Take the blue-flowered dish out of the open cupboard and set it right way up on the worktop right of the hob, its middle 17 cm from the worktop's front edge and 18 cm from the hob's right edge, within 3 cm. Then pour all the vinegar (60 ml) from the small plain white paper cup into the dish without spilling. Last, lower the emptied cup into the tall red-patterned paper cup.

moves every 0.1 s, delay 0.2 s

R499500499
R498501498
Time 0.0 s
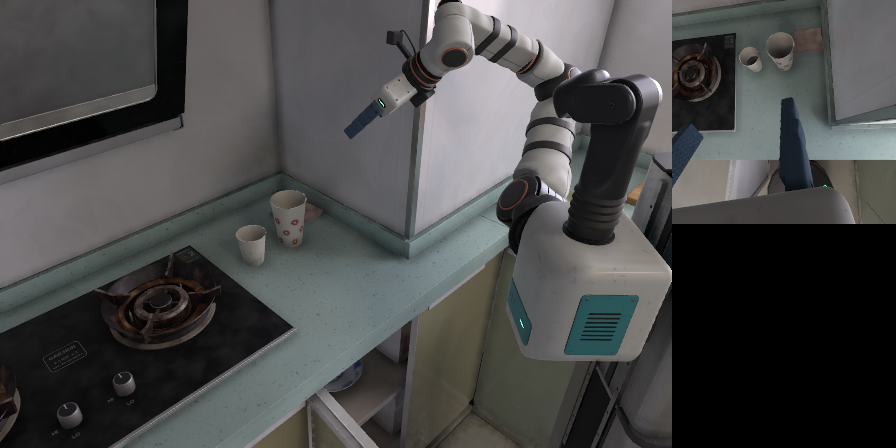C534 R520605503447573543558494582096e606590499

R493504497500498500500
R485511495500495499500
R476520492499492498500
R468529487498489498500
R463539482496487499500
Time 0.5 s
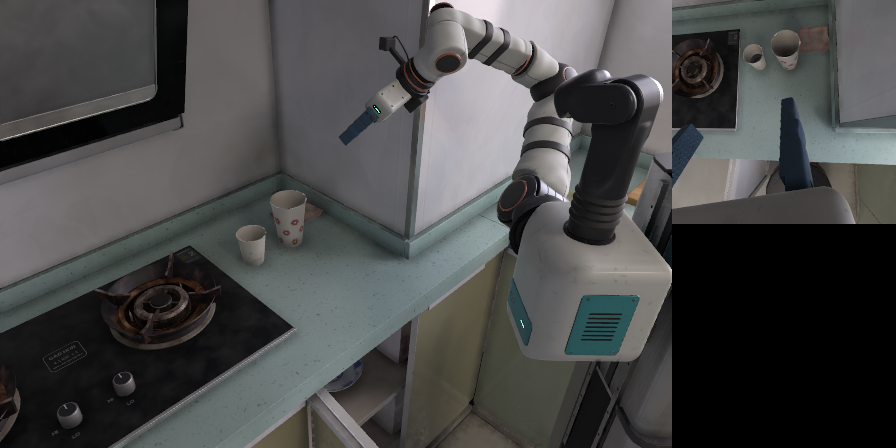C534 R516609501446574540553493584096e604590500

R461549477494484499500
R462557471492482499500
R466565464489482500500
R473571457487482501500
R483573451484482501500
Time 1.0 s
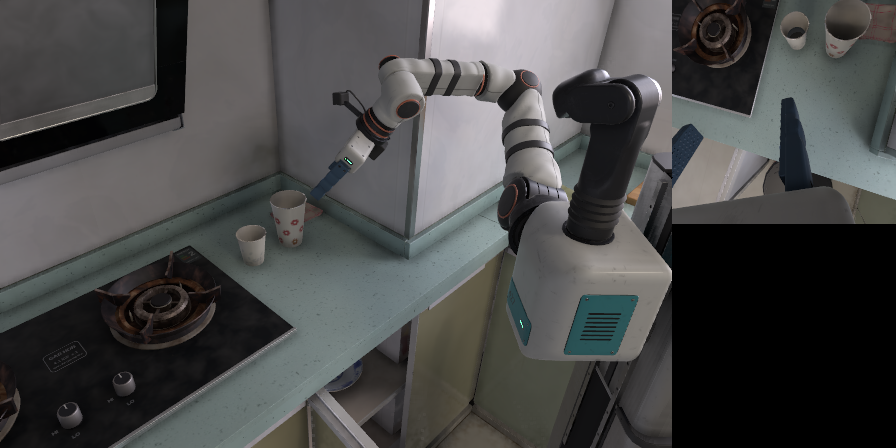C534 R496635490441579516528502596096e590596506

R493572447480484502500
R503568446477487503500
R513561447476491504500e497553508
R520552450476495504500e505544503
R526543454476499504500e513544501
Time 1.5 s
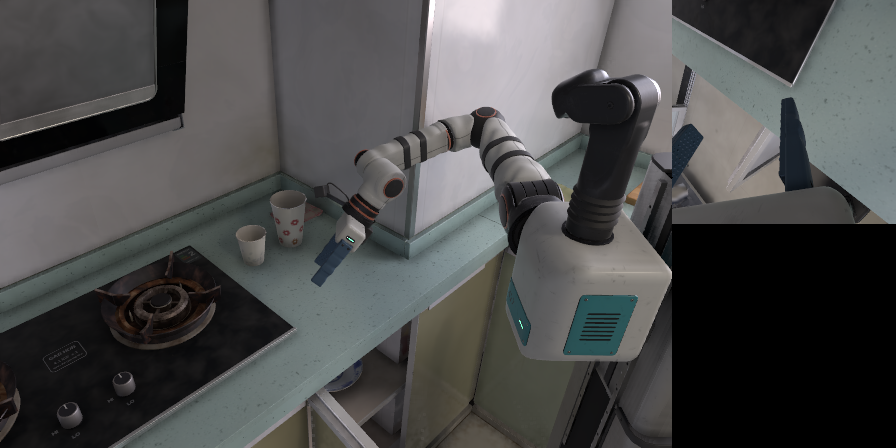C534 R491675464439574471500536593096e579618514

R529533461476502504500e520542498
R530523469478505504500e525534496
R529517477481509504500e528529495
R527510484484510503500e529522493
R525505490487510503500
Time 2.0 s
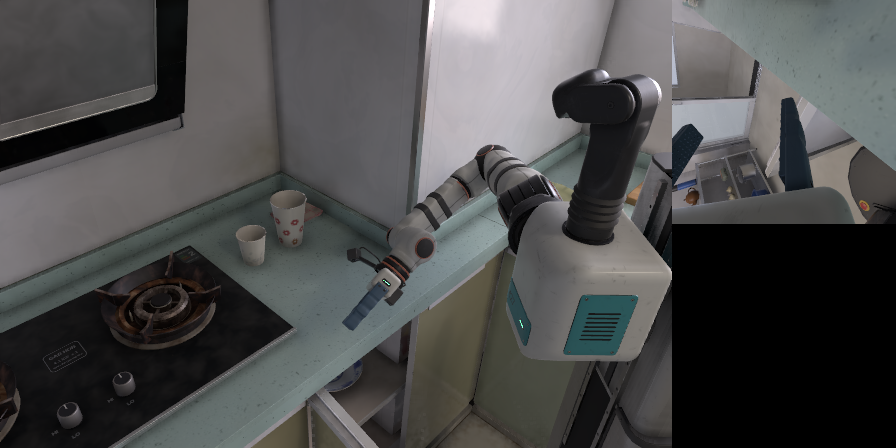C534 R506695444432550446498572570096e586639514

R521503495489510502500
R516501498492510502500
R512500500494508501500
R509500500496505501500
R504501500498503500500
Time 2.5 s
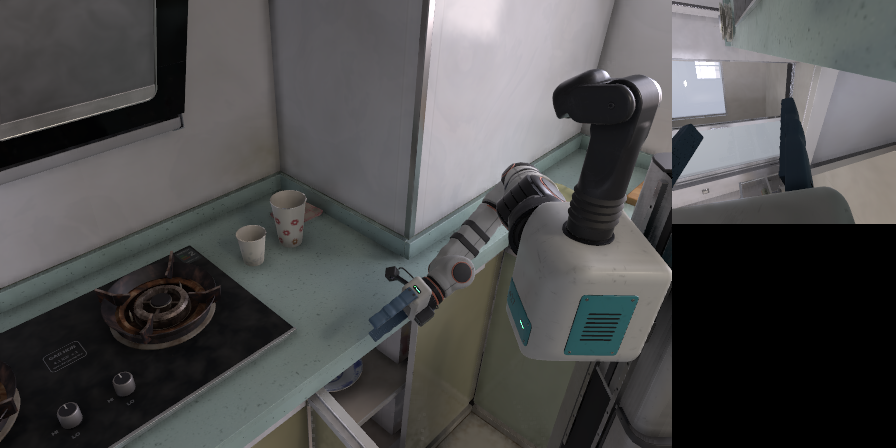C534 R518697441419535452506585552096e602648509

hold
hold
hold
hold
R499500498
R499500497
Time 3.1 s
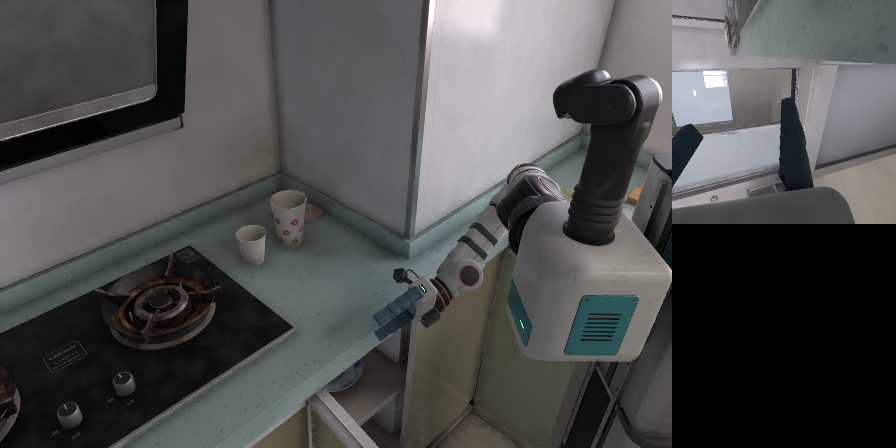C534 R520697441418533454508587549096e605648509

hold
hold
hold
R505505501499505500492
R512511502498510499482
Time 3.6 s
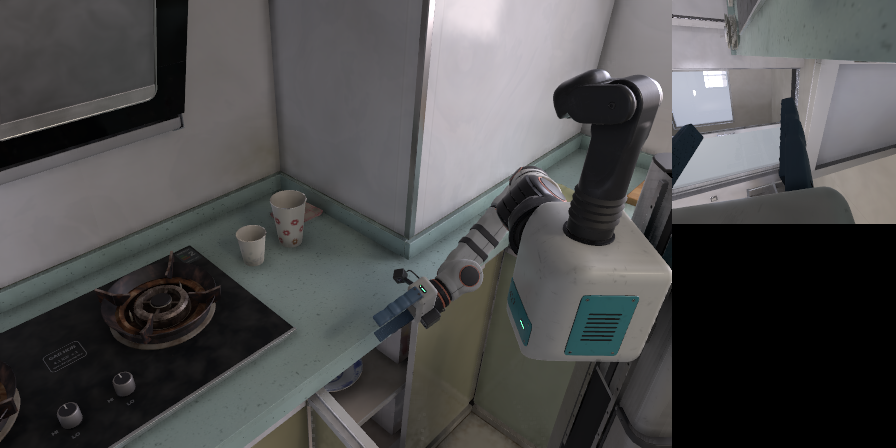C534 R520697441418533454508587549096e606649508

R515514503496513498500
R515517504495514497487
R513520506496515495500
R511522506496515494492
R511523506495515494500
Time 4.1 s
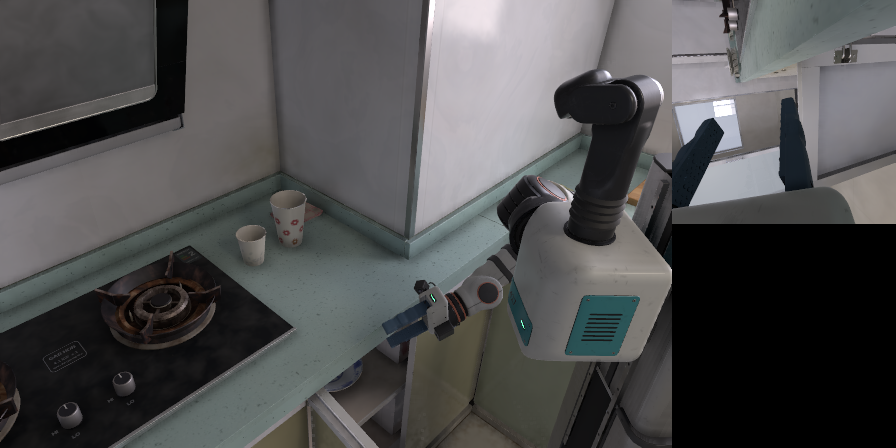C534 R527704443410534471520589541070e623657494

R510524508494515494493
R509525509494514494500
R509525509493514494490
R509526508493514494500
R510525507493513494500
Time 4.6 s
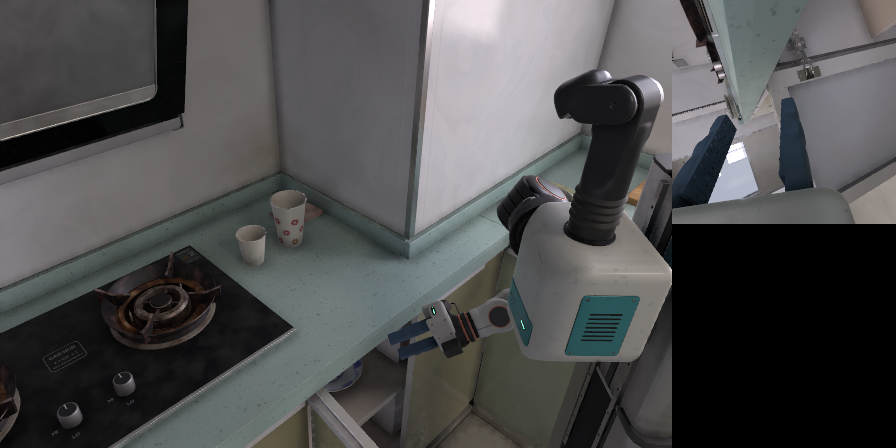C534 R533717448409542493539589522050e636662473

R508520506494511495500
R506514505496508497500
R503508502498504498500
hold
hold
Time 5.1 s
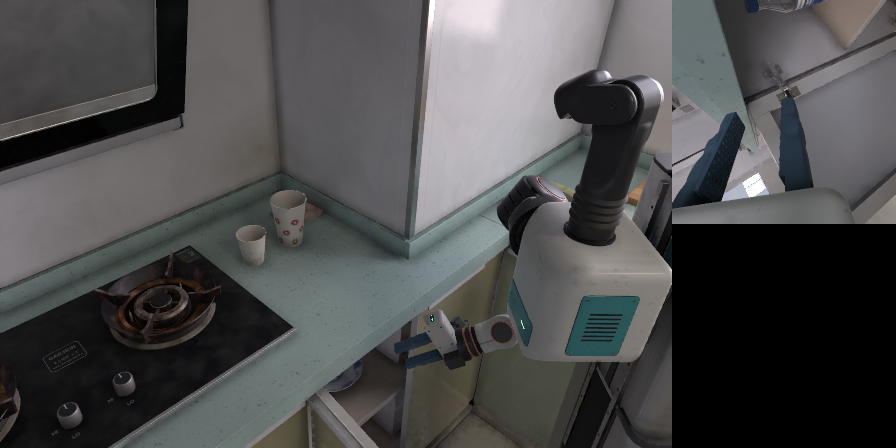C534 R537728452413549507549587503045e639665461

hold
R500502499
R500507499e500506500
R499513500e500513500
R499519500e500519500
R499524499e499522501
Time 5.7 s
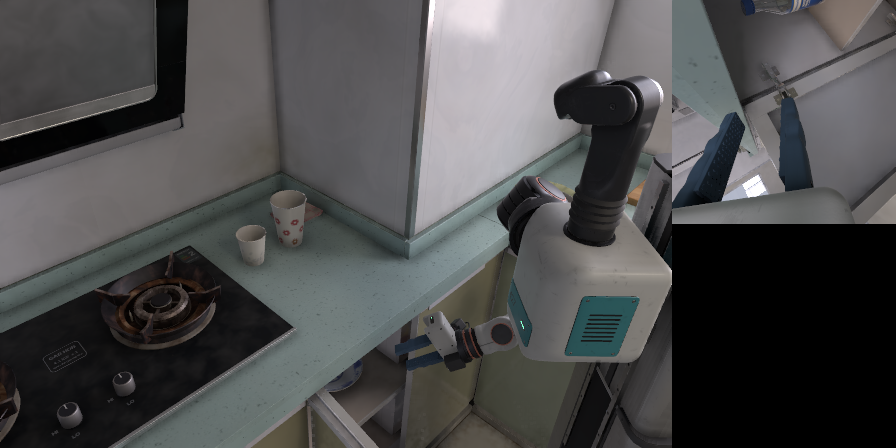C534 R538730452413549507550587503045e639668461

R499525499e498523501
R499523499e499522501
R499521499e500521500
R500521499e500521500
R500521500e500520500
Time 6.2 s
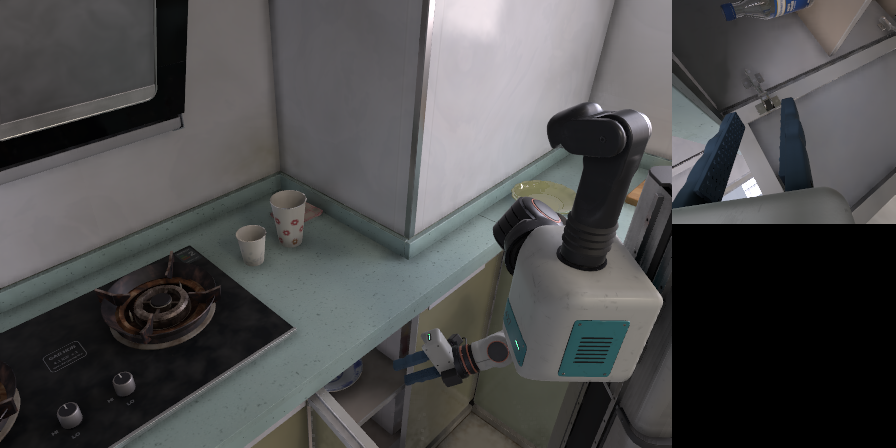C534 R537742452413549507550587503045e638678461

R499521500e500520501
R499519499e500520500
R500520499e500520500
R500521499e500520500
R499518500e500519500
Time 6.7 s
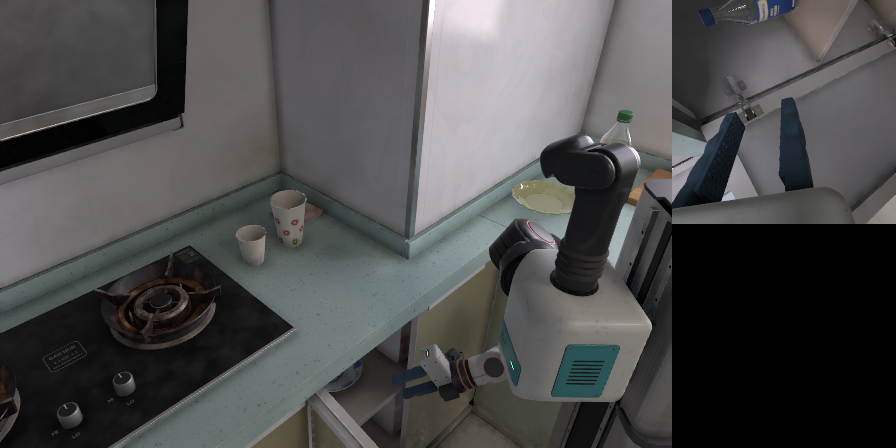C534 R537755452413549507550587503045e638692461

R499513500e502517499
R500507499
hold
hold
hold
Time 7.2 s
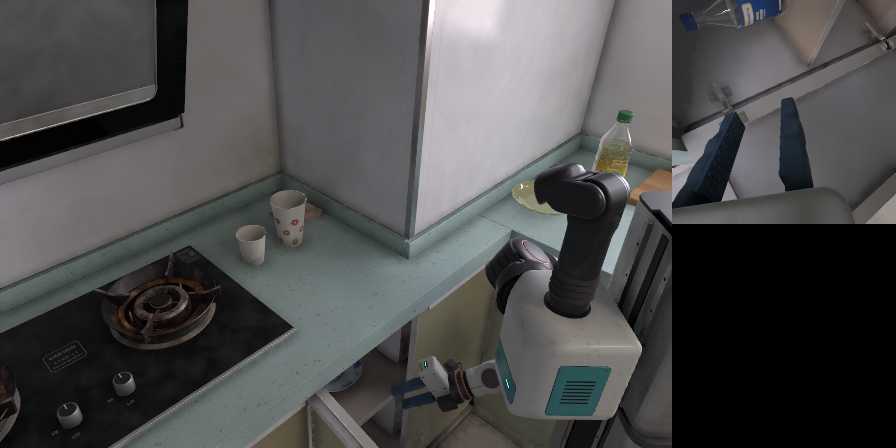C534 R538762452413549507550587503045e639698461

hold
R497507507499504500500
R494515515498508500500
R491521522498512499500
R490526527497516499500
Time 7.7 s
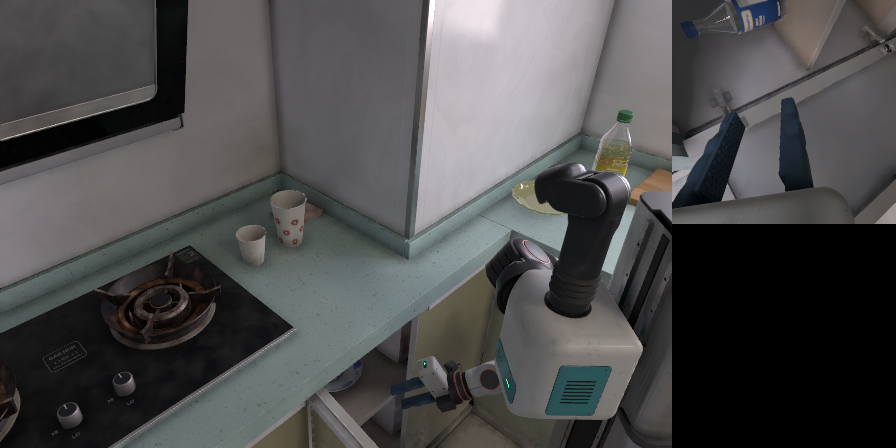C534 R537764454414549510550587500045e638699461

R489528530497517499500
R488527531497517498500
R487526530497518497500
R486526529497518497500
R485525527497518497500
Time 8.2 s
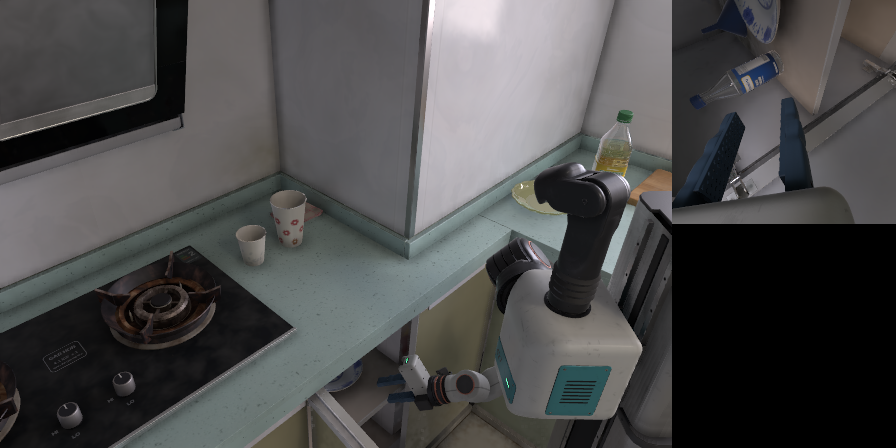C534 R530779472422553533548585477045e626712457

R484523526498518496500
R483520524498517495500
R483517520498516494500
R486512514499513495500
R490508509500509496500
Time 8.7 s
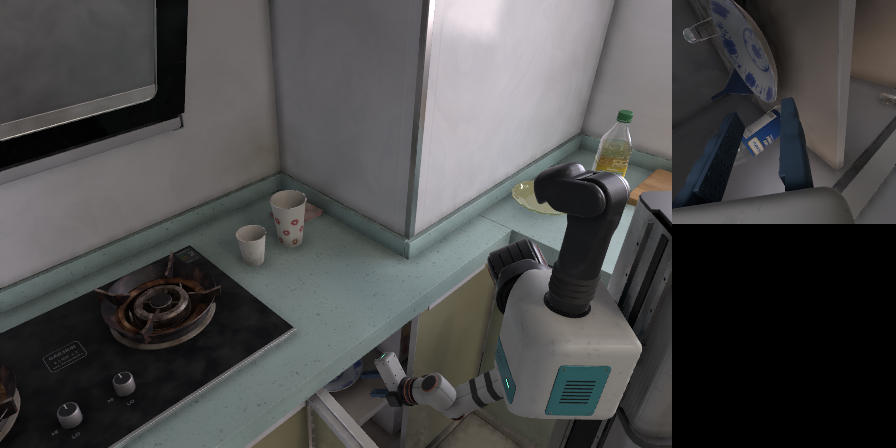C534 R521792486440561552544579458045e609723452

R495504504500505497500
hold
hold
hold
hold
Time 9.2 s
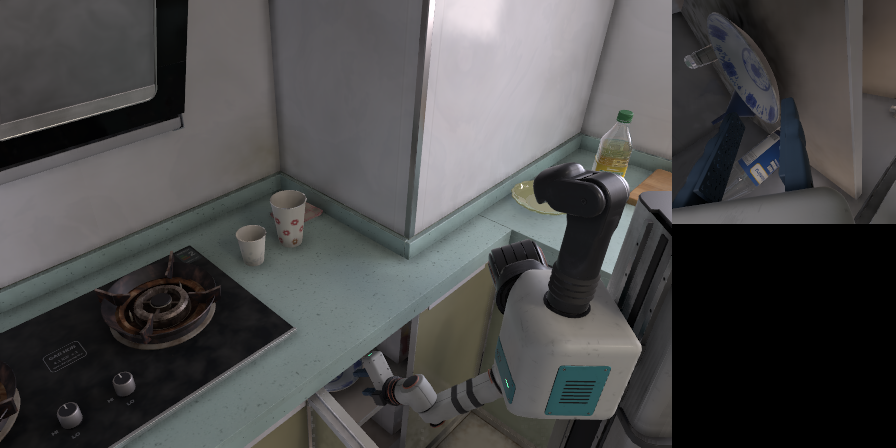C534 R518794488447564556544577454045e603725451

hold
R500500501
hold
hold
R500499500
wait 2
R494508503500502500500
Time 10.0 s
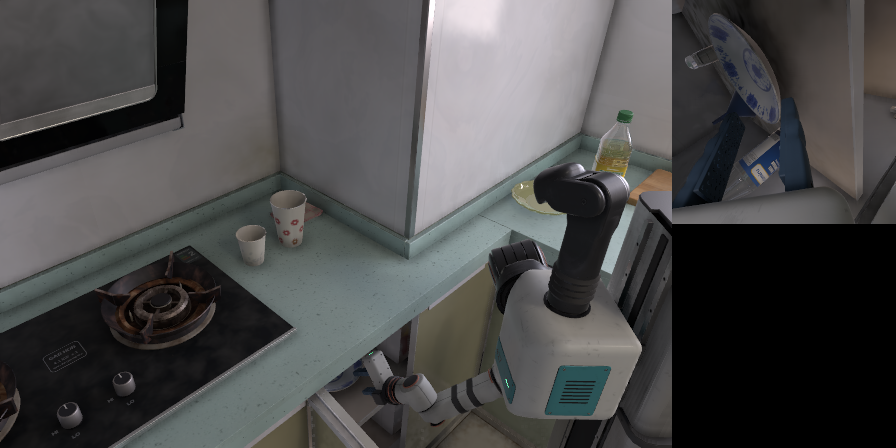C534 R518794489447564556544577454045e603725451

R487516507500504500500
R483517511500503500500
R484515512500502500500
R486512512
R488509513
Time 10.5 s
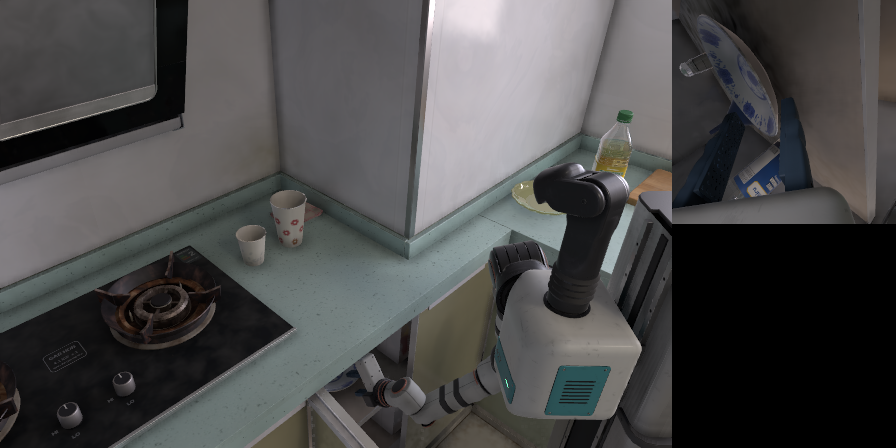C534 R511801493449563558541577452045e592727454

R489507512
R491504511
R495502507
hold
hold
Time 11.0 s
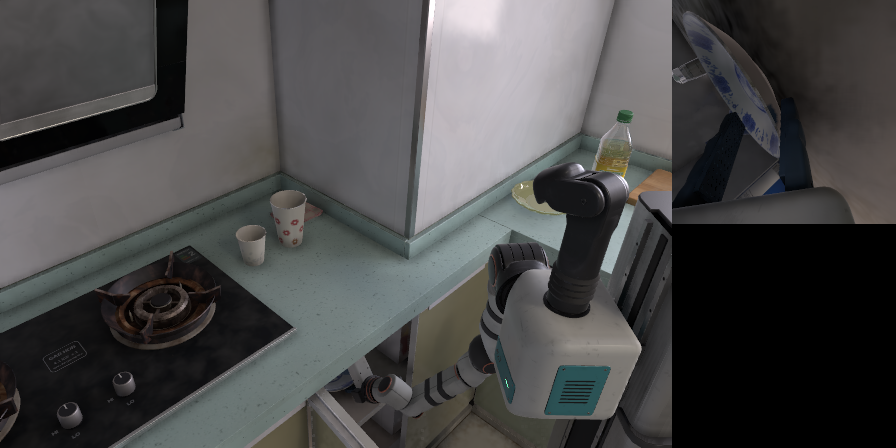C534 R506804499450563559541577452045e584726458

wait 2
R500500499500500500460
R500500499500500500460
R500499500500500500460
R500499500
R500500500500500500470
hold
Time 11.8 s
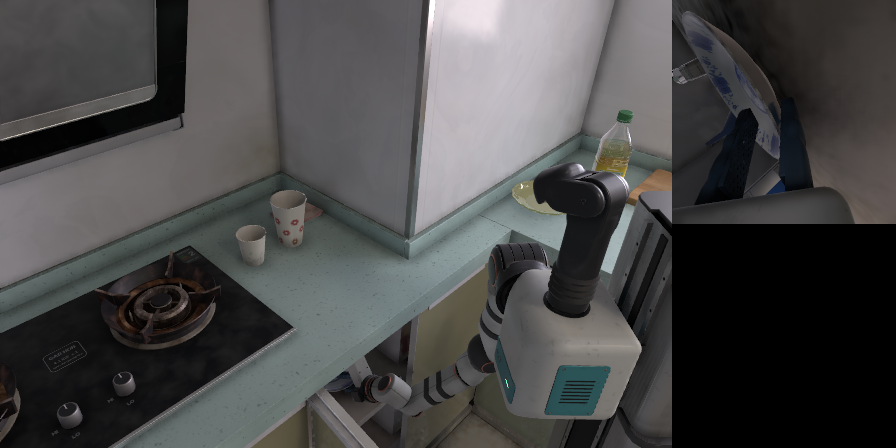C534 R506804500450564558541577452017e583726458

R501499499
R501492498
R503484496
R509482483502499501500
R518486469502497501500
